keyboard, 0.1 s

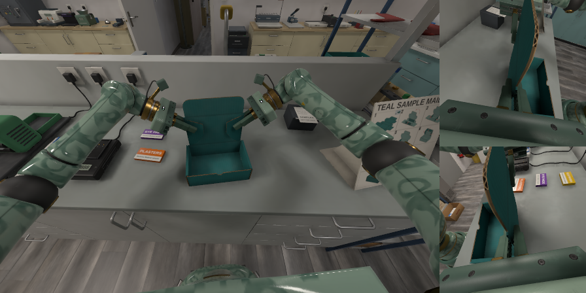R 58 331 392, -79 58 -17, -21 0 98, 6. L -91 328 372, 82 57 7, 8 0 -100, 6. Base. Head -5 49. Camera 483, 0 75 66, 100 0 0

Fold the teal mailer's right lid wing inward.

R> x2 L> x6
